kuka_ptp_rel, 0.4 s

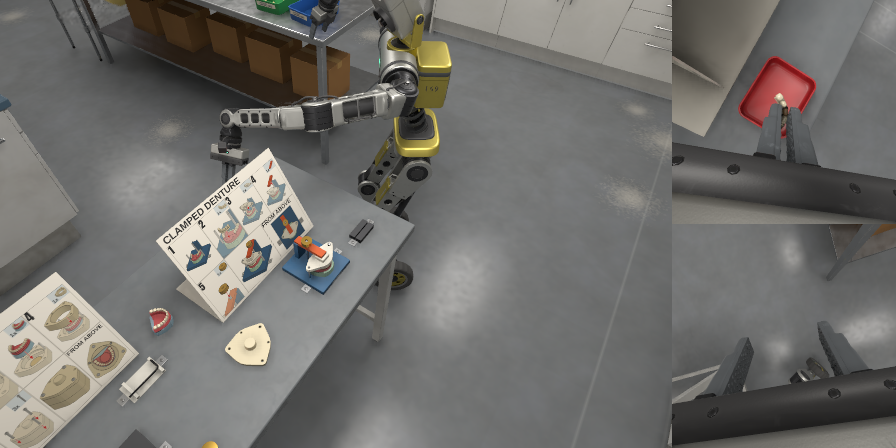R joints 124 78 -97 131 -90 105 87, 352 -337 247, 31 -23 -92, -60 -80 0, 70. L joints 102 36 -121 61 -101 78 101, 597 411 110, 14 50 -86, 96 -28 0, 8. Torso joints 422. Base. Camera 192 1385 1087, 4 -64 -77, -100 -5 -1

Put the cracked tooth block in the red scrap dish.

L: PTP_REL {A1 -5.28, A2 -4.01, A3 -0.07, A4 -12.05, A5 1.80, A6 -0.72, A7 0.51}
L: GRIP(0.2)
